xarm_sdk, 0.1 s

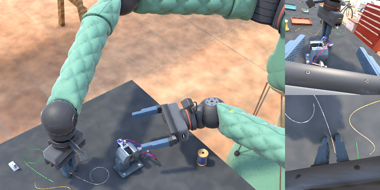R 972 -290 812, 2 1 -100, 98 19 2, 14. L 783 -191 904, 83 -54 -11, -54 -84 0, 110. Camera 1305 327 1724, -52 -51 -68, -70 71 0
right.set_servo_cartesian([971.7, -289.8, 812.4, 178.7, -0.3, 100.8])
right.set_gripper_position(106)
left.set_servo_cartesian([783.2, -191.3, 903.7, -178.2, -83.5, -34.7])
left.set_gripper_position(850)

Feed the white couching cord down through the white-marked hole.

right.set_servo_cartesian([971.5, -289.5, 811.4, 178.8, -0.3, 100.7])
right.set_gripper_position(45)
left.set_servo_cartesian([783.3, -191.4, 903.6, -178.4, -83.4, -34.6])
